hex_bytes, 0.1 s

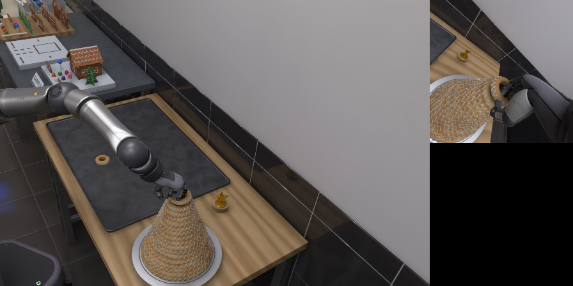R -52 778 774, 0 100 0, 99 0 16, 4, tips 15 27 90, 15 50 92, 6 37 53, -9 36 47. Base. Camera 1022, 5 60 80, 100 -9 0

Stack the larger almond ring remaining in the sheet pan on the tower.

7FA7FE825800800800FFF800800800800800800800800800800800800800800800
